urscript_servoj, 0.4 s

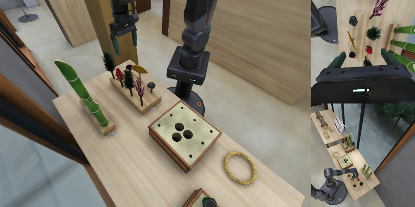R joints 42 16 92 8 70 63, 339 -300 333, 13 7 -99, 95 -30 10, 110. Torso joints 452. Camera 880 38 736, -55 -19 -82, -33 95 0
servoj([0.7377, 0.2789, 1.5973, 0.1450, 1.2175, 1.0918])
rq_move(0)
set_torso([0.452])

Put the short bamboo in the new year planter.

servoj([0.6856, 0.3182, 1.5599, 0.0971, 1.2579, 0.8503])
rq_move(14)
